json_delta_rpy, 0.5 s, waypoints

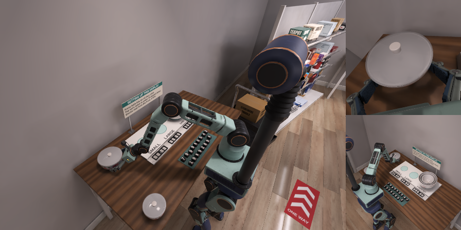R 641 358 18, 66 39 -64, 50 -86 0, 133. Base. Camera -58 672 944, 46 -63 -62, -81 -59 1

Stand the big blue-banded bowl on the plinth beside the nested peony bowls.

{"arm": {"position": {"x": 0.0, "y": -0.1, "z": -0.7}, "rotation": {"roll": -0.1, "pitch": 0.2, "yaw": 0.0}, "grip": 1.00}, "base": {"forward": 0.0, "left": -0.1, "turn_left": 0.0}}
